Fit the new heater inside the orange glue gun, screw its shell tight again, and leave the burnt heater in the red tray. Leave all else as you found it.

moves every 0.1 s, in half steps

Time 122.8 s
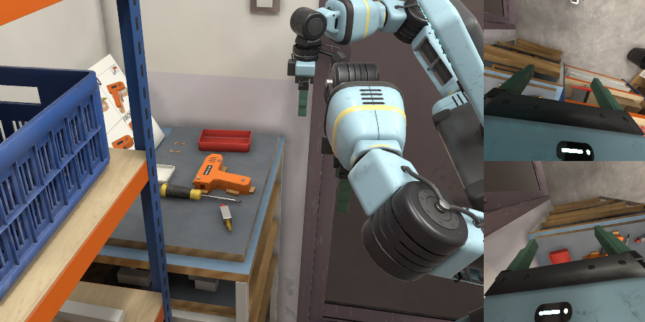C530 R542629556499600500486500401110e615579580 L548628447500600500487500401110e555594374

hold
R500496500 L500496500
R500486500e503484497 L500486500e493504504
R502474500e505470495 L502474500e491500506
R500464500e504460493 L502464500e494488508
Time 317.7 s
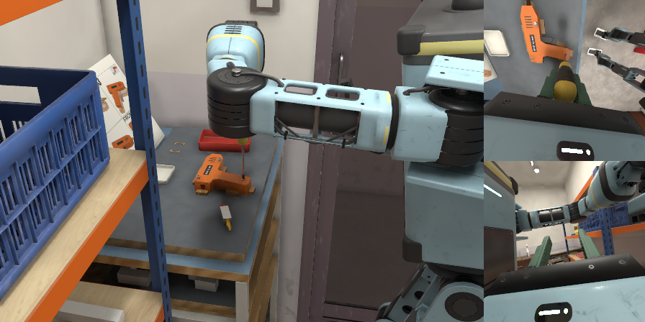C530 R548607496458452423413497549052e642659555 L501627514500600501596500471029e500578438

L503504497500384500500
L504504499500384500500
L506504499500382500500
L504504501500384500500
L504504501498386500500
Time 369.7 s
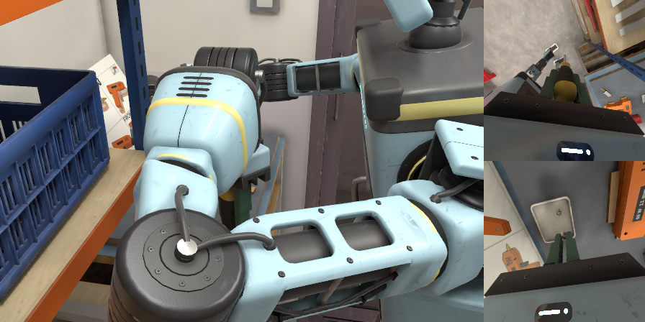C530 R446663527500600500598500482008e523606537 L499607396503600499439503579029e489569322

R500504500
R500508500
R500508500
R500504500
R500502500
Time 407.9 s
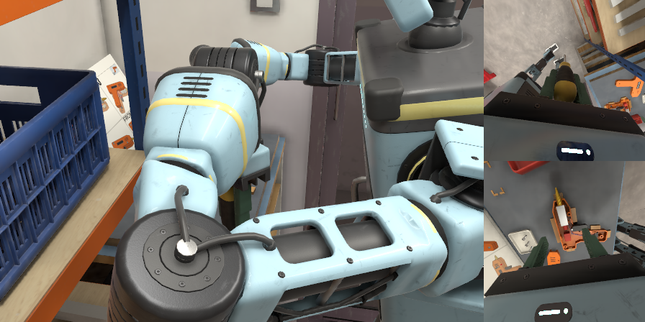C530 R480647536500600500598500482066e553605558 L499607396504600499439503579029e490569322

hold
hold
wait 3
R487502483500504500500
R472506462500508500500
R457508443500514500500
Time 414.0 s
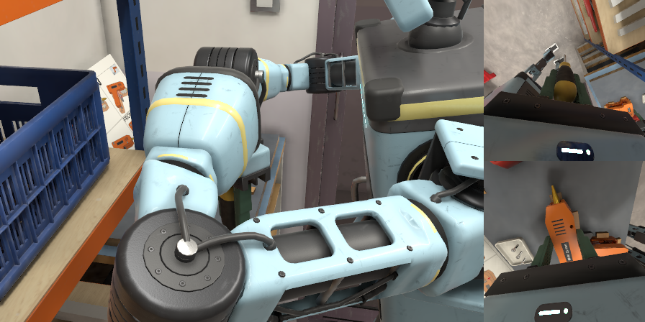C530 R480661536500600500598500482046e554609557 L499607396504600499439503579029e490569322

hold
R500500500
hold
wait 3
R500506500
R500512500500502500500
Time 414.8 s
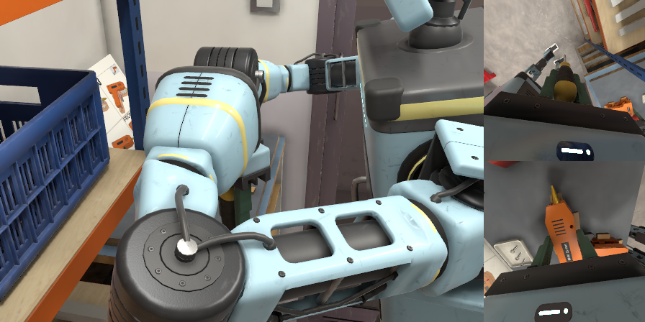C530 R480662536500600500598500482046e554610557 L499607396503600499439503579029e490568322

R500510500
R500504500
hold
hold
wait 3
R500504500
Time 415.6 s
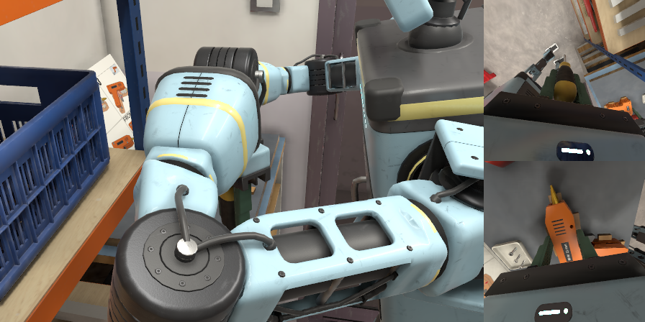C530 R480663536500600500598500481046e554610557 L499607396504600499439503579029e490569322

R500508500
R500508500
R500506500
hold
hold
R500502500500500500520
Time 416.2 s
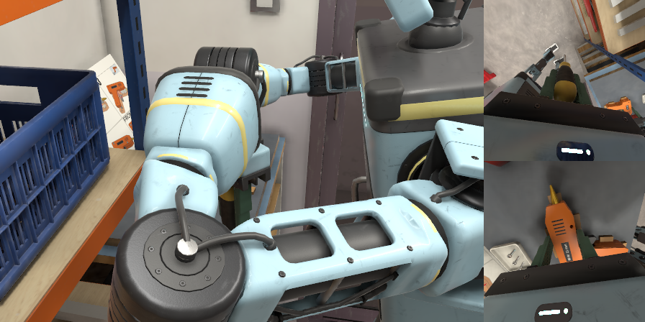C530 R480665536500600500598500481046e554611557 L499607396503600499439503579029e490568322

hold
hold
hold
R500494500
R500478500
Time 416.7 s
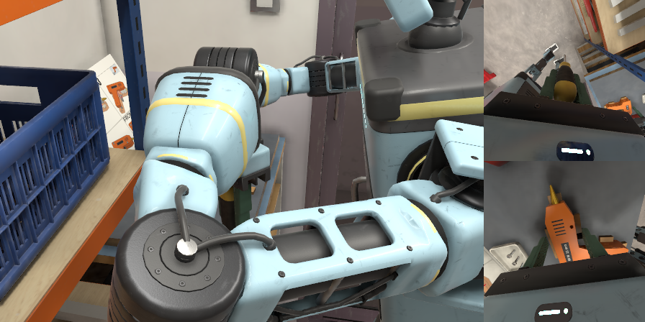C530 R480665536500600500598500481066e554611557 L499607396504600499439503579029e490569322

R500458500
R500440500
R500432500
R500442500
R498460500
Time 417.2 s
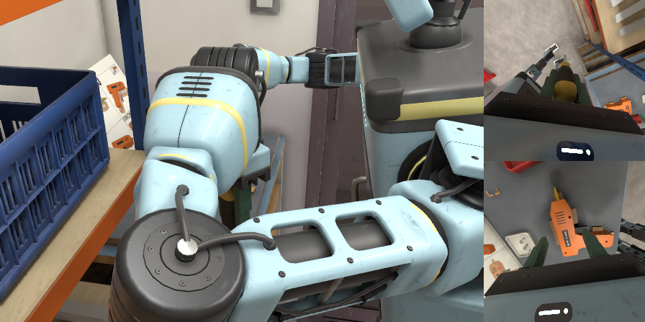C530 R480650536500600500598501481066e553606558 L499607396503600499439503579029e490568322

R500482500
R500494500
hold
hold
hold
R477500498500500500460
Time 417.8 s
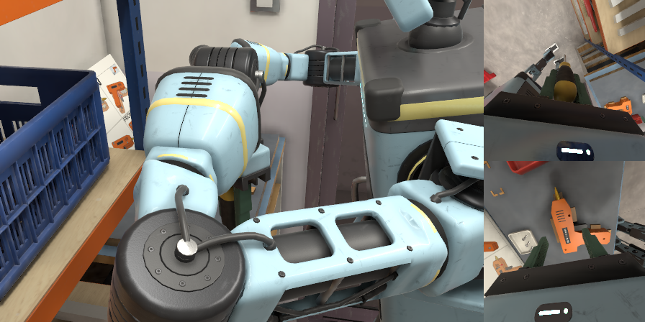C530 R479647536500600500598500481066e553605558 L499607396503600499439503579029e490569322

R451500494500500500460
R421500491500498500460
R401500490500498500468
R394502487
R400508488500500500500
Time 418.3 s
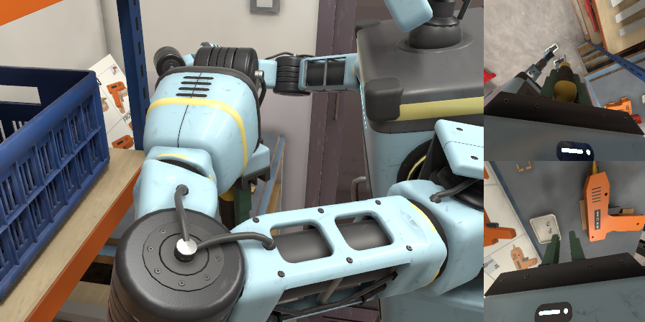C530 R456648533501600500598499482019e533606547 L499607396503600499439503579029e489568322

R428528491
R458546496
R484550500
R496540501
R500524502
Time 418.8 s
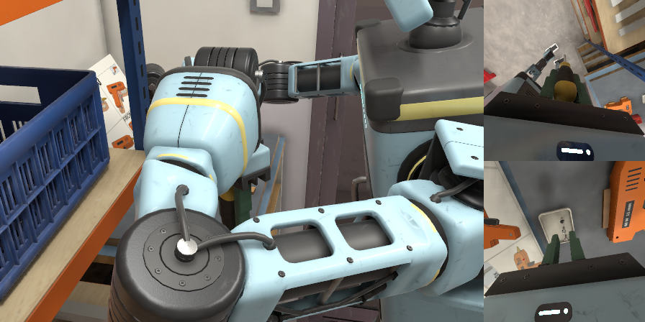C530 R448658532501600500598499482019e524608538 L499607396503600499439503579029e489569322

hold
hold
hold
hold
R500512500
R500524498
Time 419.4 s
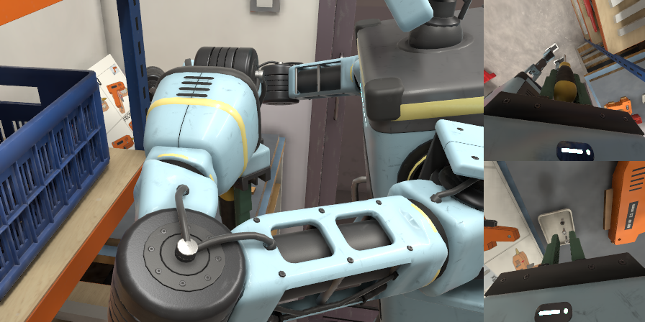C530 R447660532500600500598500482019e524608537 L499607396503600499439503579029e490568322

R500528498
R500524500
R500514502
hold
R500500500500498502500
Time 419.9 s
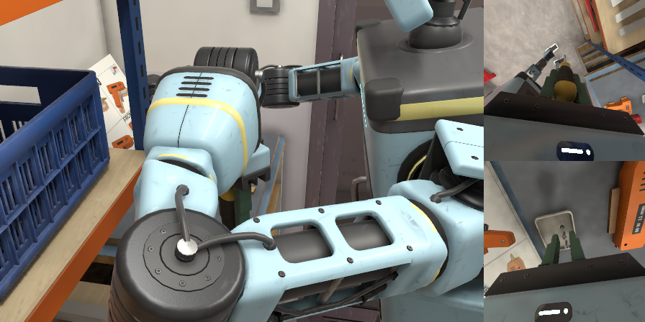C530 R447664532500600500598500482019e524610537 L499607396503600499439503579029e490568322

R500500500500498502496
R500500500500500500500
R500498500500500500496
hold
R500500500500500500497
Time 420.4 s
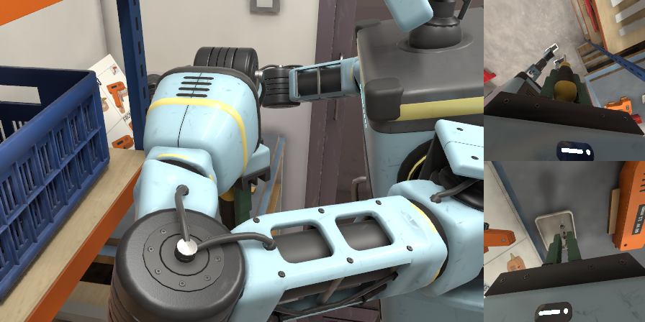C530 R447664532500600500598500483008e525610537 L499607396503600499439503579029e490568322

hold
R500502500500500500497
hold
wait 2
R500490500
R500476500
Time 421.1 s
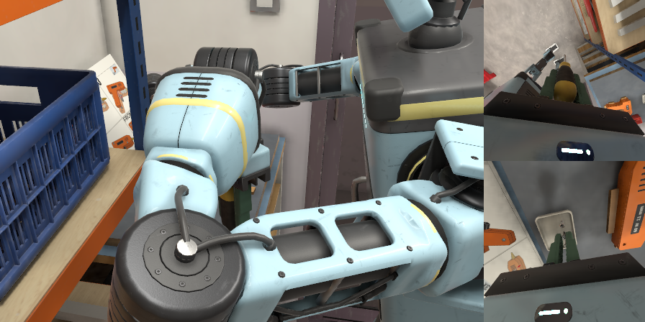C530 R447663532500600500598500482008e525610537 L499607396504600499439503579029e489569322

R504458499
R517452494
R550464484
R582482474
R606494470
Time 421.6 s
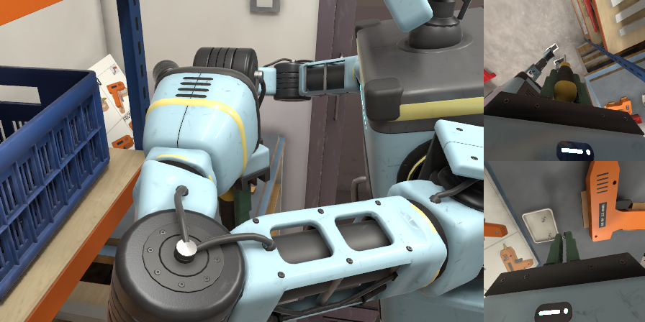C530 R460654528499600500598501482008e533609545 L499607396504600499439503579029e490569322

R619498464
R622500462
R622500462
R615500463
R603500466
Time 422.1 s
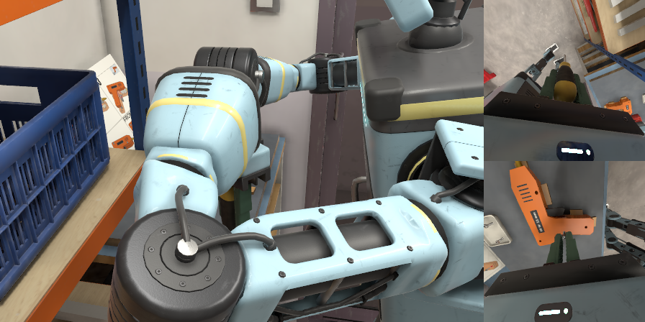C530 R492654518499600501598501483008e556609558 L499607396504600499439503579029e490569322

R576506475
R546512485
R521510493
R506504499
R500502500500500498500
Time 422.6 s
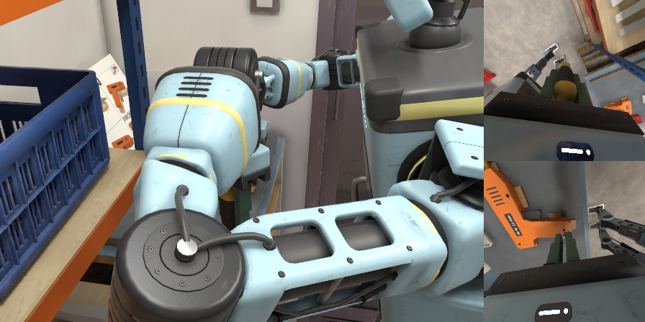C530 R501656515499600500598501482008e564608561 L499607396504600499439503579029e490569322

hold
hold
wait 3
R500502500
R498506500
R498508500
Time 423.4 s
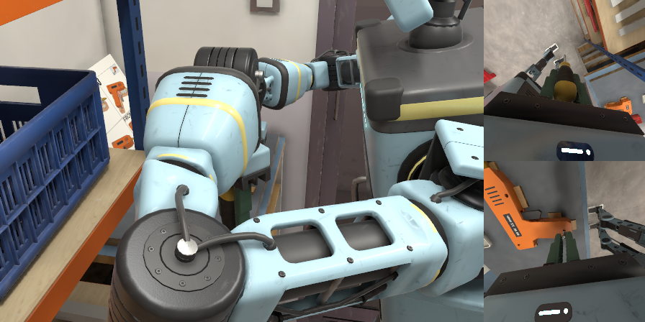C530 R501657515500600500598500482008e563608561 L499607396503600499439503579029e490568322

R500506500
R500506500
R500506500
R500508500
R500510500
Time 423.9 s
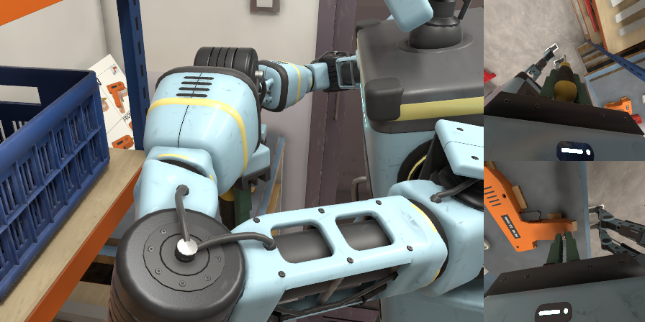C530 R501659515500600500598500482008e563609560 L499607396503600499439503579029e490568322

R502510500
R502510500
R500510500
R500510500
R500510500
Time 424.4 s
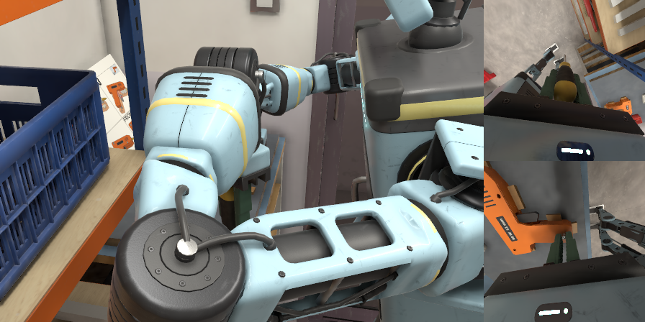C530 R501661515500600500598500482008e564610560 L499607396503600499439503579029e490569322

hold
R500502500
R500500500
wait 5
R500500500500500500512
hold
hold
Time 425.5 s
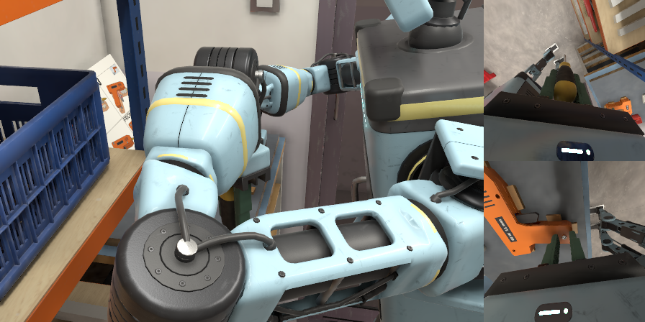C530 R501662515500600500598500482020e564610560 L499607396503600499439503579029e490569322

hold
R500498500
R500490500
R496482501
R482480509
R461484516
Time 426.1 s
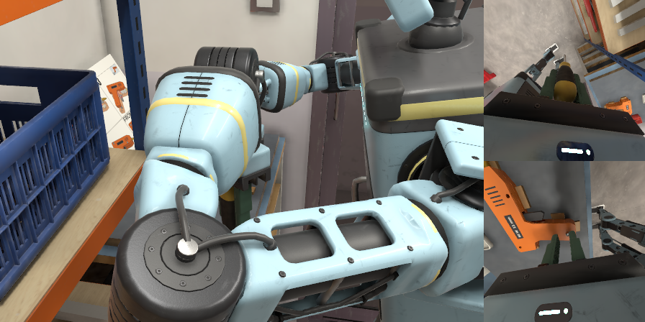C530 R498658516500600500598500483020e563609560 L499607396503600499439503579029e490568322

R433492529
R409498539
R396500544
R390500546
R388500548500502502500
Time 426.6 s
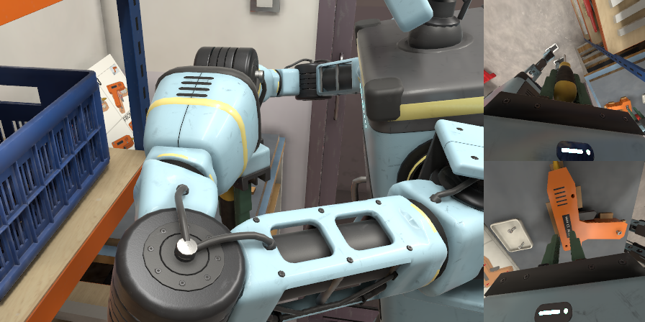C530 R472657528501600499598499482020e547612553 L499607396503600499439503579029e489568322

R390502548
R399502543
R415500538
R440504525
R465508515
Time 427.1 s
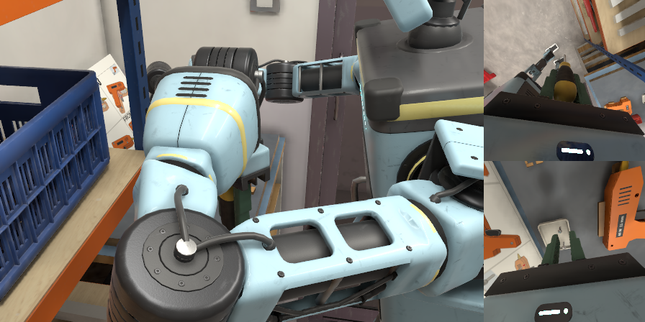C530 R451658537500600499598499482020e528609541 L499607396503600499439503579029e490568322

R483506508
hold
hold
hold
hold
R500514500
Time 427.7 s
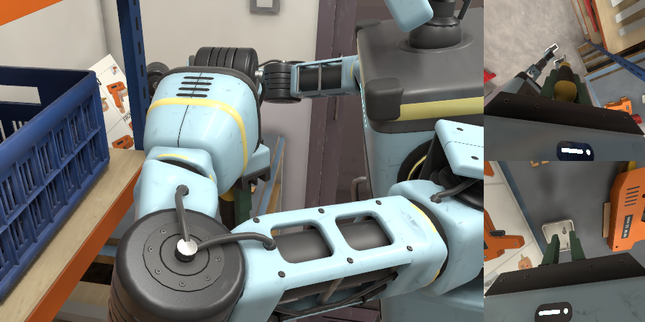C530 R449659538500600500598500482020e526608539 L499607396503600499439503579029e490569322

R502526500
R501530498500500498500
R500524498
R500514500
hold
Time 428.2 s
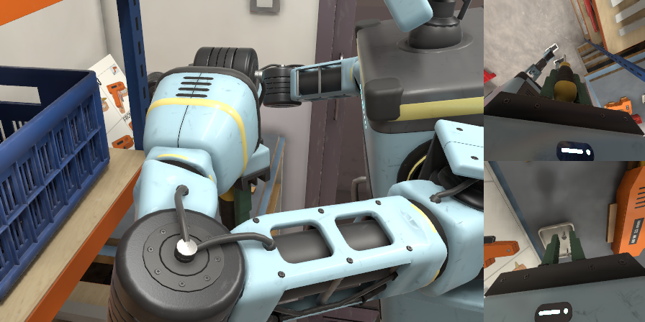C530 R449665537500600500598500482020e526610538 L499607396504600499439503579029e490569322

hold
R500500500500500500496
hold
R500500500500500500496
hold
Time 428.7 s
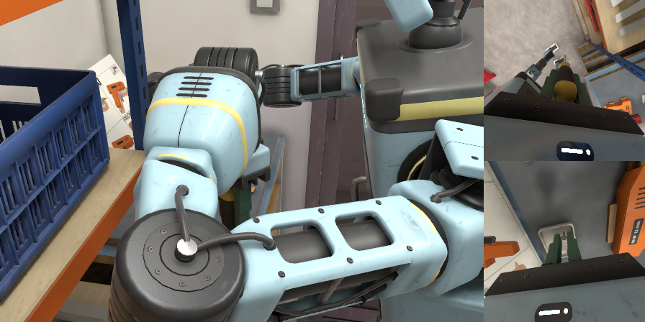C530 R449665537500600500598500482012e526610538 L499607396503600499439503579029e490569322

R500500500500500500497
hold
R500500500500500500497
hold
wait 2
R500488500
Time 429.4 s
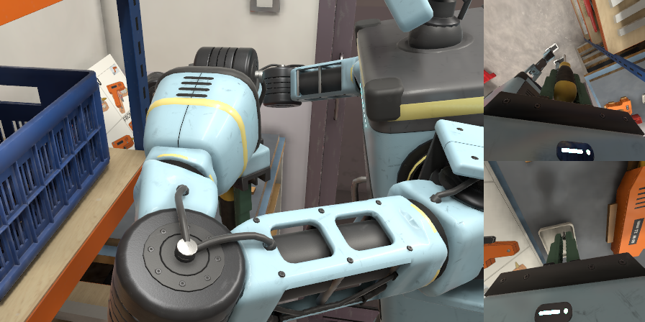C530 R449665537500600500598500482008e526610538 L499607396504600499439503579029e490569322

R500474500
R502462501
R513458501
R546462503
R581476505
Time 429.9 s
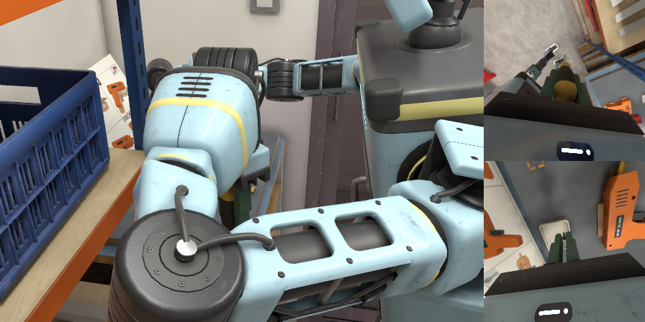C530 R453655538500600500598500482008e530608543 L499607396504600499439503579029e490568322

R605490507
R611496508
R602500506
R590502505
R563508503
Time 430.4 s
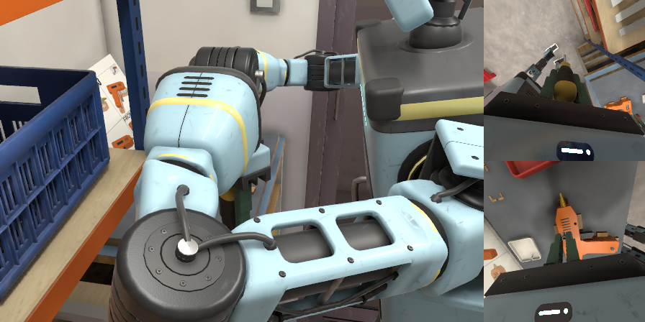C530 R478654539500600500598500482008e555607558 L499607396504600499439503579029e490569322

R535512502
hold
R502502500
hold
hold
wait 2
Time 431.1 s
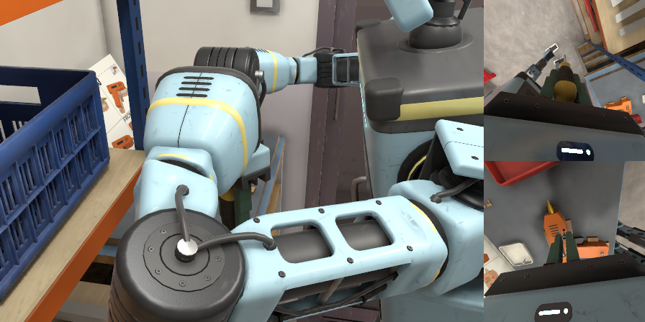C530 R485656540500600500598500482008e559606560 L499607396503600499439503579029e490568322

hold
R500504502
R503508503
R503510503
R500508502
R500506500
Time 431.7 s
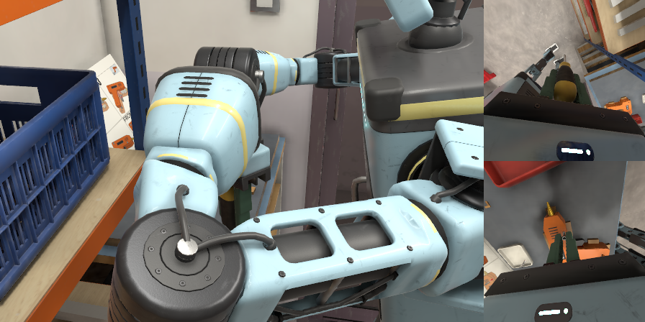C530 R485657540500600500598500482008e560607560 L499607396503600499439503579029e490569322

R500506498
R500508500
R500508500
R500508500
R500510500
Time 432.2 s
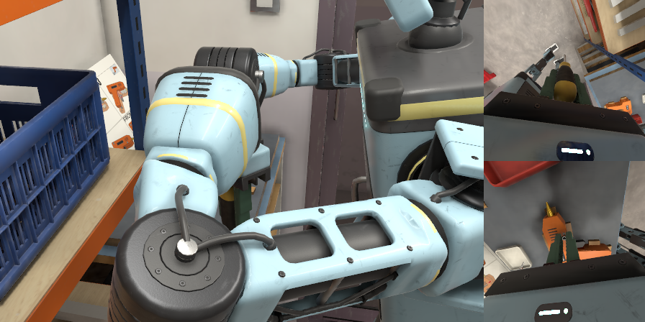C530 R485659540500600500598500482008e560607560 L499607396503600499439503579029e490569322

R500512500
R500510500
R500508500
R500508500
R500508500
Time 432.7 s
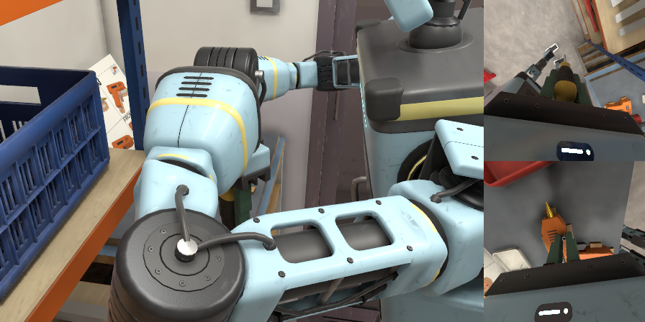C530 R485662540500600500598500482008e560608560 L499607396503600499439503579029e490568322

hold
R500500500
hold
hold
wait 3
R502500500500500500512
